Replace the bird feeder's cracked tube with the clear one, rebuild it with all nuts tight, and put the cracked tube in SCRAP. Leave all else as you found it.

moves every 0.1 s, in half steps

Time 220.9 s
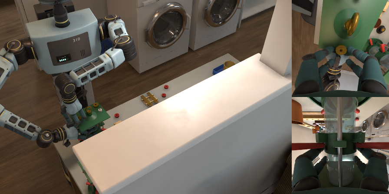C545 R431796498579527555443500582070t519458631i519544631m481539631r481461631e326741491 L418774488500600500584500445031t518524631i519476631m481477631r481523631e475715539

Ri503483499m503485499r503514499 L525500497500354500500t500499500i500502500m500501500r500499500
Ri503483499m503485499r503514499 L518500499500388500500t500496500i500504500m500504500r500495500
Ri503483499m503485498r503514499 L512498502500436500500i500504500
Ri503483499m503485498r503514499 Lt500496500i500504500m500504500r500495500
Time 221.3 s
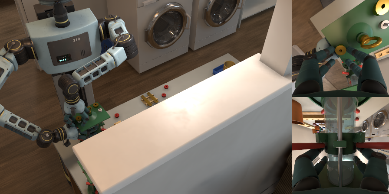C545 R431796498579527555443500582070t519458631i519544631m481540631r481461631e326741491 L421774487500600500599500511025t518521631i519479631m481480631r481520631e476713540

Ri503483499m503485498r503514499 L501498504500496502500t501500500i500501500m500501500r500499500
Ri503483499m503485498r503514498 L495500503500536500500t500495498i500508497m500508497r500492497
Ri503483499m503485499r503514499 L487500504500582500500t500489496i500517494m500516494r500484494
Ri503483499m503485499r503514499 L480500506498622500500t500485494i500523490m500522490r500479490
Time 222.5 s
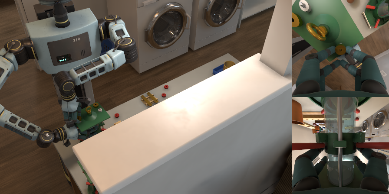C545 R431796498579527555443500582070t519458631i519544631m481539631r481461631e326741491 L416774492500600500482500402019t519518630i519483630m481494626r481505626e477718540

Ri503483499m503485499r503514499 Lt500501500i500499500m500499500r500501500
Ri503483499m503485498r503514498 L500498502500490500500t500503500i500498500m500497500r500503500
Ri503483499m503485498r503514499 L498500491500424500500t500505500i500496500m500496500r500504500
Ri503483499m503485498r503514499 L497500483500380500500
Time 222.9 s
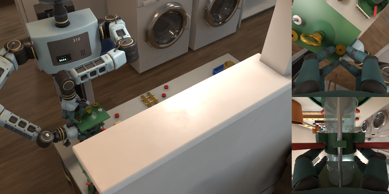C545 R431796498579527555443500582070t519458631i519544631m481539631r481461631e326741491 L416774493500600500471500404025t519521630i519480630m481491627r481508627e477718540

Ri503483499m503485499r503514499 L502500480500360500500r500503500
Ri503483499m503485499r503514499 L506498481500354500500t500500501m500491502r500510502
Ri503483499m503485499r503514499 L512498482500352500500i500499501m500489504r500511504
Ri503483499m503485498r503514498 L515498485498352500500t500500501i500499501m500489504r500511504
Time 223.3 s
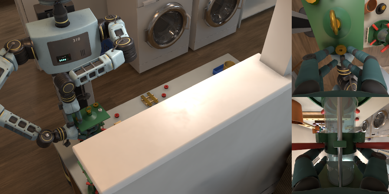C545 R431796498579527555443500582070t519458631i519544631m481540631r481461631e326741491 L417774489500600500552501415029t519523631i519478631m481484628r481516628e475717539

Ri503483499m503485498r503514498 L521498488498352500500i500499500
Ri503483499m503485498r503514498 L524498492500352500500i500499500m500496501r500505501
Ri503483499m503485498r503514499 L525498497500354502500t499497500i500503500m500501501r500499501e507482505
Ri503483499m503485498r503513499 L518498499500388502500t499495500i500505500m500504500r500496500
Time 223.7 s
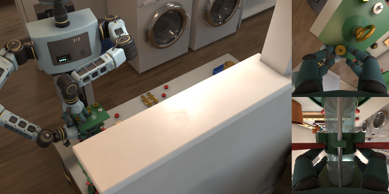C545 R431796498579527555443500582070t519458631i519544631m481539631r481461631e326741491 L420774487500600500599500485030t519523631i519477631m481478631r481522631e476714540

Ri503483499m503485498r503513499 L509500504500436500500t500494500
Ri503483499m503485499r503514499 Lt500498500i500502500m500502500r500498500
Ri503483499m503485499r503514499 L501500504500496500500t500495498i500508498m500508498r500492498
Ri503483499m503485499r503514499 L495498503500534500500t500489496i500517494m500517494r500483494
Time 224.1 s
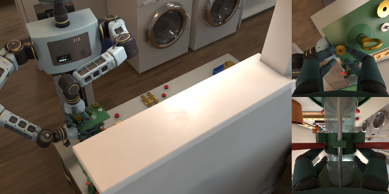C545 R431796498579527555443500582070t519458631i519544631m481540631r481461631e326741491 L422774487500600500599500513021t518519631i519481631m481482631r481518631e476713540

Ri503483499m503485498r503514498 L487498504500582500500t500484493i500523489m500523489r500477489
Ri503483499m503485498r503514499 L480498506500622500500i500521490m500516492r500483492
Ri503483499m503485498r503514499 L480498510500642500500t500486495i500520492m500508496r500491496
Ri503482499m503485499r503514499 L481498515498646500500t500488496i500517493m500505498r500494498
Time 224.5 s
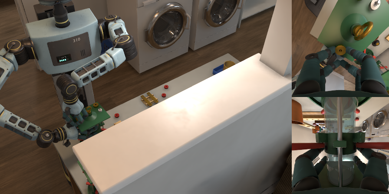C545 R431796498579527555443500582070t519458631i519544631m481539631r481461631e326741491 L419774487500600500590500456018t519517630i519483630m481494626r481506626e475715540

Ri503483499m503485499r503514499 L482498519500648500500i500516494m500504499r500495499
Ri503483499m503485499r503514499 L487498524500646500500t500490497i500514495m500503499r500497499
Ri503483499m503485498r503514498 L491498525500646500500t500491498i500513496m500501500r500499500
Ri503483499m503485498r503514498 L497498528500646500500t500492498i500510497m500500501r500501500
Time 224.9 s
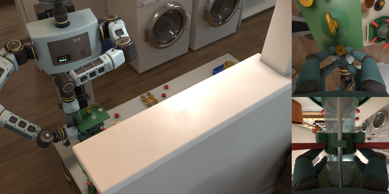C545 R431796498579527555443500582070t519458631i519544631m481540631r481461631e326741491 L417774490500600500525500403019t519518631i519483631m481493627r481506627e476717539

R501498504i503482499m503485498r503514498 L501498527500646500500t500494499i500508498m500499501r500502501
Ri503482499m503485498r503513499 L504500523500614500500t500497499i500504499r500501500
Ri503483499m503485498r503513499 Lt500500499i500500499m500500499r500499500
Ri503483499m503485499r503513499 L500500502500490500500t500503499i500498499m500498499r500501499
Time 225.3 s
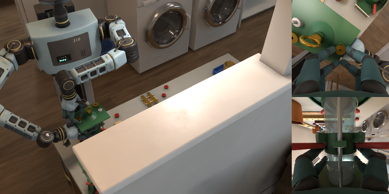C545 R431796498579527555443500582070t519458631i519544631m481539631r481461631e326741491 L417774493500600500457500410021t519519631i519482631m481492628r481508628e478718540

Ri503483499m503485499r503514499 L496500491500424500500t500504500i500496500m500496500r500504500
Ri503483499m503485499r503514499 L497498483500378500500t500506500i500493500m500489501r500511501
Ri503483499m503485498r503514498 L502498480500358500500t500504501i500495501m500488503r500513503
Ri503483499m503485498r503514498 L508498479500354500500t500501500i500497500m500489502r500511502
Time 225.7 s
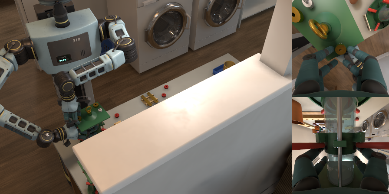C545 R431796498579527555443500582070t519458631i519544631m481539631r481461631e326741491 L416774491500600500512500401032t519524631i519476631m481484629r481516629e476717539

Ri503483499m503485498r503514499 L512498482500352502500m500493502r500507502
Ri503483499m503485498r503514499 L515498485500352500500m500496501r500504501
Ri503483499m503485498r503514499 L518500489500352500500m500497501r500503501
Ri503483499m503485499r503514499 L522500492500354500500
